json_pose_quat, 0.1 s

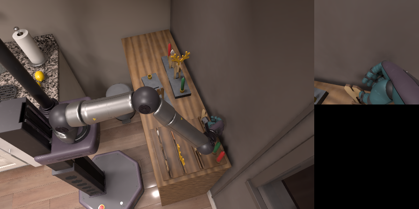R 712 -18 171, -3 78 -63, 100 3 -1, 19, tips 15 30 125, 21 63 125, 4 64 125, -12 64 122, -28 66 109. Base. Camera 364 -481 1142, 8 54 -84, 98 -21 -4
{"arm": {"position": [0.712, -0.018, 0.171], "rotation": [0.313, -0.628, -0.647, -0.298], "gripper": 0.019, "thumb": [0.015, 0.030, 0.125], "index": [0.021, 0.063, 0.125], "middle": [0.004, 0.064, 0.125], "ring": [-0.012, 0.064, 0.122], "little": [-0.028, 0.066, 0.109]}, "base": [0.000, 0.000, 0.000]}

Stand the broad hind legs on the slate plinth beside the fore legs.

{"arm": {"position": [0.712, -0.005, 0.154], "rotation": [0.313, -0.622, -0.650, -0.302], "thumb": [0.016, 0.030, 0.125]}}
